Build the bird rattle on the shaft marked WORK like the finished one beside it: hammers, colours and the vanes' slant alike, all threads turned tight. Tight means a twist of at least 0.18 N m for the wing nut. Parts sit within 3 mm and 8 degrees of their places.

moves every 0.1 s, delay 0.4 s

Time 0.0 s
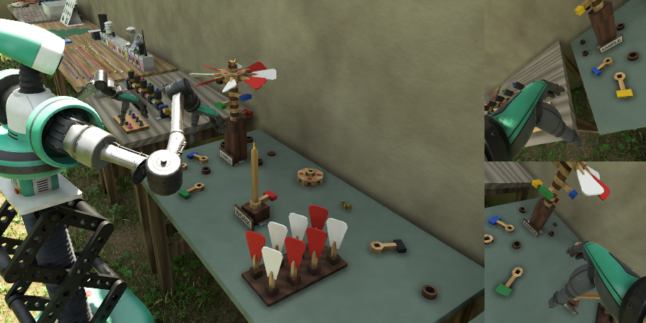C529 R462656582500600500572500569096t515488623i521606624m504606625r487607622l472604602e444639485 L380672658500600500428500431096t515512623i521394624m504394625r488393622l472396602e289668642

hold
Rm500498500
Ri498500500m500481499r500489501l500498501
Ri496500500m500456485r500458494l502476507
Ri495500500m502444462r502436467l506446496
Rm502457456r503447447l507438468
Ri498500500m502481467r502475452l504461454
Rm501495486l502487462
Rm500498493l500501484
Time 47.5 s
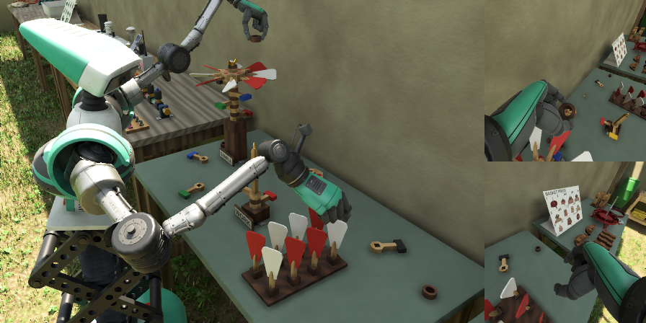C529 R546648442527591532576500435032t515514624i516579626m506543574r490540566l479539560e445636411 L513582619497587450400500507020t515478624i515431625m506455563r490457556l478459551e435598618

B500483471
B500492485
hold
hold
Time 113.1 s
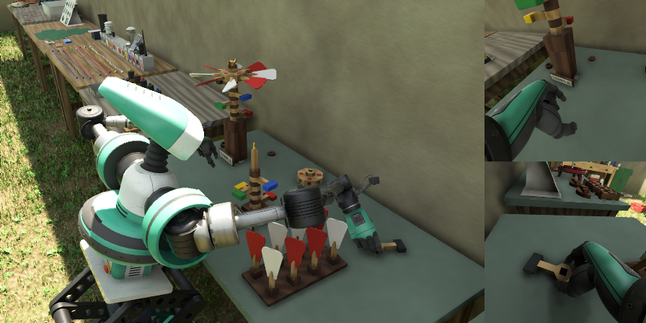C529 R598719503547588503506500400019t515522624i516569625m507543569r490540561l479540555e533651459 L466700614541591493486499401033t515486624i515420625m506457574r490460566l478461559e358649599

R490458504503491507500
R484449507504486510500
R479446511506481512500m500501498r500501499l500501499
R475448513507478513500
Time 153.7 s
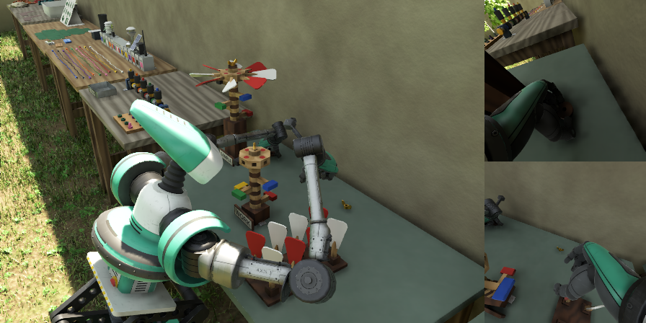C529 R546663517478591536585500553032t515514624i514579625m507543575r490540566l479539560e534676421 L527725668522595522569501428020t517478607i517431608m506456574r490460566l478461559e459680599

Li501507498m500500497l501500497
Lm500500497r500500497l500500498
Lm500500497l500500498
Lm500500497r500499497l500500498
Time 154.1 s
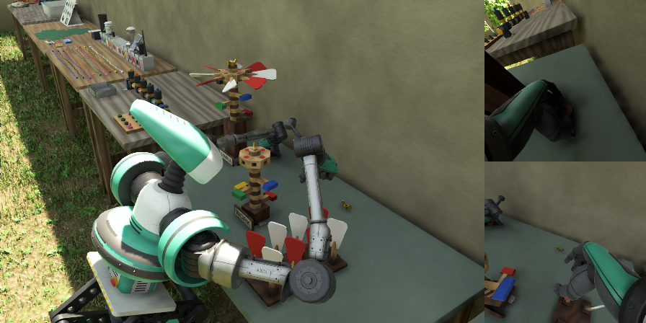C529 R546663517478591536585500553032t515514624i514579625m507543575r490540566l479539560e534676421 L527725668522595522569501428018t517477606i517432608m506456570r490460563l479460556e459680599

L500501501
Lm500500497r500499497l500499498
hold
L500497497
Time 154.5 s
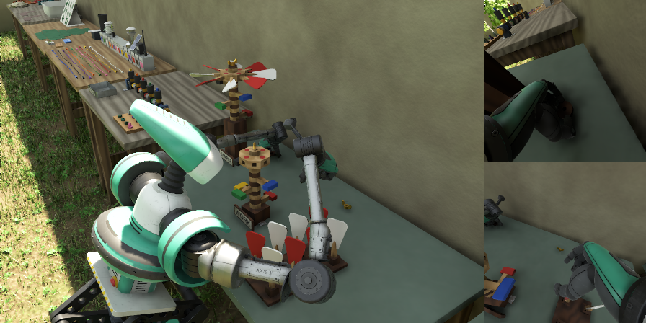C529 R546663517478591536585500553032t515514624i514579625m507543575r490540566l479539560e534676421 L527725668522595522569501428017t517476606i517432608m506456567r490460560l479460554e459680599

L502490490499501499500i501508497m500499499r500499499l500499499
L504484478499503499500
L506483460498504498500
L509485447498506498500r499499499
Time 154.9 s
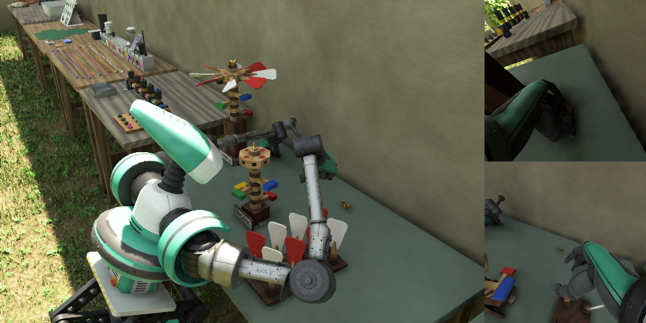C529 R546663517478591536585500553032t515514624i514579625m507543575r490540566l479539560e534676421 L527725668522595522569501428017t517476607i517432608m506456564r490459557l478459552e459680599

L512484442497508498500e488493508
L514482442496509497500e493491504
L515479443496510497500e499491500
L516476445496511497500e503492497
